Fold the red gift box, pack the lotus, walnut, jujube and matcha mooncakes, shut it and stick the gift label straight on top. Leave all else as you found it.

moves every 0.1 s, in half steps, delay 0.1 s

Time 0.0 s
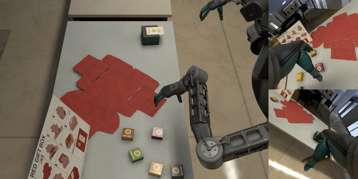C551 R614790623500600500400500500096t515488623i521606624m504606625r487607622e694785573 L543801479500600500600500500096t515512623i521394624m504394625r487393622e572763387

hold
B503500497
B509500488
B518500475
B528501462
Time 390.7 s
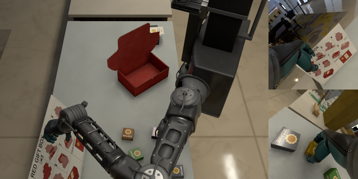C551 R531851410489599502475500403053t516513625i520582626m503580626r488580622e570799518 L429771409507600498596493472035t515478624i521429625m504428625r488427622e513720338

R499436504
R494426533501506499500
R493422570501510499500t498515498i500499500
R487426611501516501500
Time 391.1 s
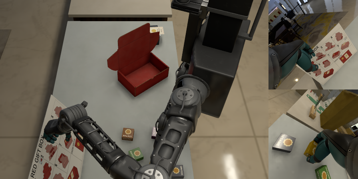C551 R530837415490599503473500404053t516512625i520581626m504579626r487579622e570799520 L429771409507600498596493472035t515478624i521429625m504428625r488427622e513720338

R484436635501518501500
R482456639500518500500
R485476634500518500500
R486488632503516500500
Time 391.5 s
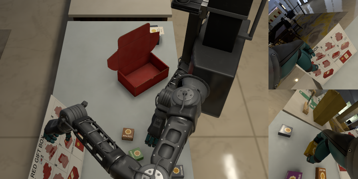C551 R527825442490599503461499408053t516512625i520581626m504579626r487579622e574799540 L429771409507600498596493472035t515478624i521429625m504428625r488427622e513720338

R488492633503516500500
R487492638500516500500
R488494639500514500500
R487494641501514501500e548436610
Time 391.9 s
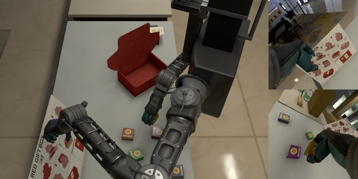C551 R524824471491599505450499413053t516512625i520581626m504579626r487579622e584793563 L429771409507600498596493472035t515478624i521429625m504428625r488427622e513720338

R487494641501514501500
R485494639501514499500
R484496638501516499500
R482496636500516500500t497515498
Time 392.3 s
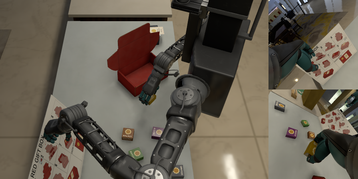C551 R521823500492599506442500419053t516512625i520581626m504579626r487579622e595778585 L429771409507600498596493472035t515478624i521429625m504428625r488427622e513720338

R479496634500514500500
R476498631500514500500
R469500627500516500500
R448502632500518500500
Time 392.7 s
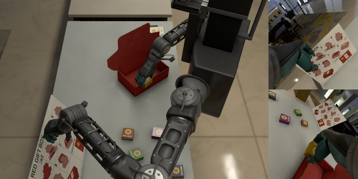C551 R517822529492599507433500426053t515512625i520581626m504579626r487579622e604759598 L429771409507600498596493472035t515478624i521429625m504428625r488427622e513720338

R426506636501520501500
R421512617501518501500
R435520587500512500500
R463544545500506500500
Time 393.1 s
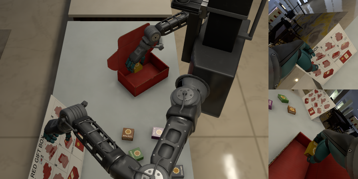C551 R502825555493599508424500435053t515512625i520581626m504579626r487579622e604752602 L429771409507600498596493472035t515478624i521429625m504428625r488427622e513720338

R488568516
R500588500
R501592499
R501580499
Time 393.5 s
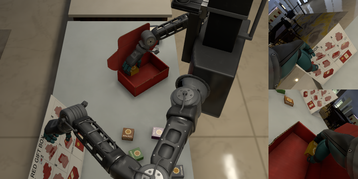C551 R499840559493599508423500437053t515512625i520581626m504579626r487579622e600759599 L429771409507600498596492472035t515478624i521429625m504428625r488427622e513720338

R500562500
R500542500
R500524500
R500510500
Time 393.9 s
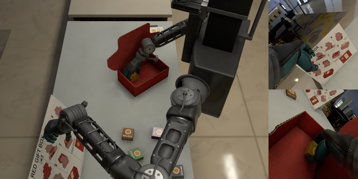C551 R499852559493599508423500437053t515512625i520581626m504579626r487579622e598765595 L429771409507600498596493472035t515478624i521429625m504428625r488427622e513720338

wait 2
Rt499511499m500491498
Rt500504500i500499500m500497499r500499500
Rt500499500i500501500m500501500r500501500
Rt500497500i500504500m500503500r500504500
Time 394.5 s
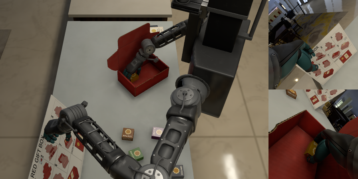C551 R499852559493599509423500437054t515511625i520581626m504579626r487579622e598766595 L429771409507600498596493472035t515478624i521429625m504428625r488427622e513720338

Rt500495500i500506500m500505500r500506500
Rt500491500i500508500m500513499r500511500
Rt500494500m500510499
hold
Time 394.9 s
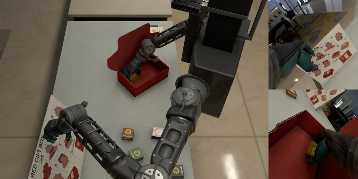C551 R499852559493599509423500437070t515504625i521589626m504589626r487589622e598766595 L429771409507600498596493472035t515478624i521429625m504428625r488427622e513720338

R500498500
R500484500m501501500
R499466499t500501500m501500500
R499450499
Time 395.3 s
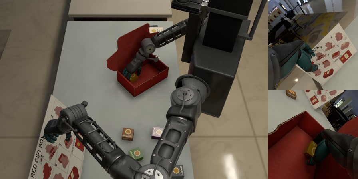C551 R499850559493599509423500437074t515502625i521590626m504592625r487591622e598765595 L429771409507600498596493472035t515478624i521429625m504428625r488427622e513720338

R500438500m500499500
R500432500
R503434500
R501438499
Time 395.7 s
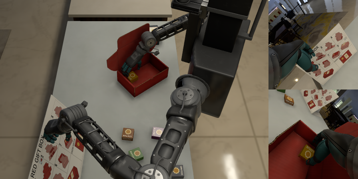C551 R499837559493599509423500437073t515503625i521590626m504591625r487591622e600760598 L429771409507600498596493472035t515478624i521429625m504428625r488427622e513720338

R500446494
R498458473499494499500
R499470442499486499500e482504499
R496480398500478500500e464526489
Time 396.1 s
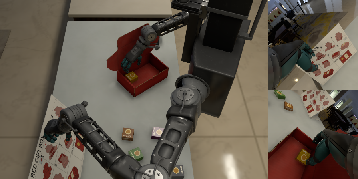C551 R499826555493599508425500434073t515503625i521590626m504591625r487591622e601756600 L429771409507600498596493472035t515478624i521429625m504428625r488427622e513720338

R495484364500470500500
R493486340500464500500
R494490333500462500500
R496498343500466500500
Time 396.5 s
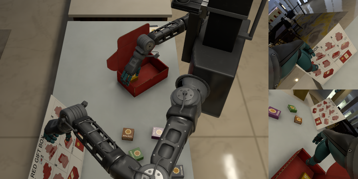C551 R498823526491599506442500419073t515503625i521590626m504591625r487591622e590765596 L429771409507600498596492472035t515478624i521429625m504428625r488427622e513720338

R495508356500468500500
R495524361499468499500
R494536360499468499500
R495548361500470500500
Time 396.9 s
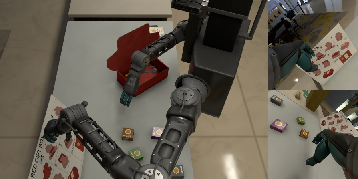C551 R497826495490599504463500407073t515503625i521590626m504591625r487591622e573777582 L429771409507600498596492472035t515478624i521429625m504428625r488427622e513720338

R497552369500470500500
R497550383500474500500
R495540403499478501500
R498524443499486501500
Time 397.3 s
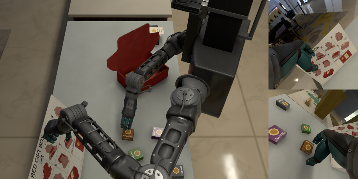C551 R496836468490599503483501401073t515503625i521590626m504591625r487591622e559785564 L429771409507600498596492472035t515478624i521429625m504428625r488427622e513720338

R501508482
hold
hold
R504530484499494499500
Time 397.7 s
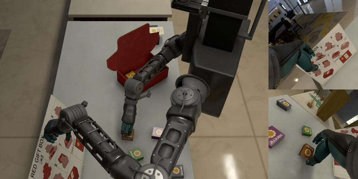C551 R496838463489599502487501401073t515503625i521590626m504591625r487591622e556786558 L429771409507600498596493472035t515478624i521429625m504428625r488427622e513720338

R506556470499488499500
R506562476500490500500
R503550491
R501538501
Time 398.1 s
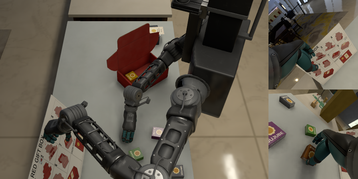C551 R497848459489599501493500400073t515503625i521590626m504591625r487591622e555788553 L429771409507600498596492472035t515478624i521429625m504428625r488427622e513720338

R501524501
R500512500
hold
R500500500
